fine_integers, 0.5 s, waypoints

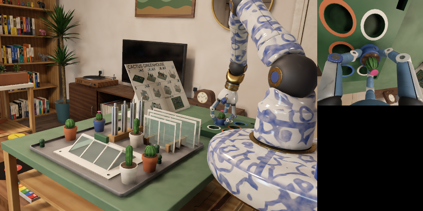R 391 -409 56, 20 -3 -98, 92 -34 19, 44, tips 0 -30 146, 26 15 146, -26 15 146. Base. Camera -59 727 410, 56 -79 -25, -80 -59 6
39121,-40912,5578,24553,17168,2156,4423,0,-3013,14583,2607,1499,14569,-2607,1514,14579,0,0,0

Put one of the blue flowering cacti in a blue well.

39139,-40926,5635,24552,17160,2160,4999,0,-3365,14624,2770,1646,14587,-2781,1658,14600,10,11,0
